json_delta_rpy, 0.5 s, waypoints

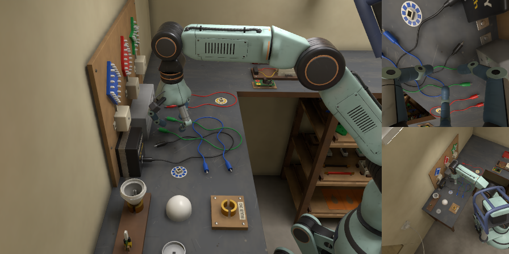R 516 279 915, -1 -4 -100, 95 -30 0, 51, tips 0 -34 136, 29 17 136, -29 17 136. Base. Camera 11 797 1452, 52 -60 -60, -76 -65 0

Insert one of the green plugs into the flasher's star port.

{"arm": {"position": {"x": 26.4, "y": -6.7, "z": 0.8}, "rotation": {"roll": 10.7, "pitch": -13.3, "yaw": -11.9}, "grip": 0.22, "thumb": {"thumb_x": 0.0, "thumb_y": 8.0, "thumb_z": -3.0}, "index": {"index_x": -8.9, "index_y": -5.0, "index_z": -3.3}, "middle": {"middle_x": 8.9, "middle_y": -4.9, "middle_z": -3.3}}, "base": {"forward": -0.1, "left": 0.1, "turn_left": 0.0}}
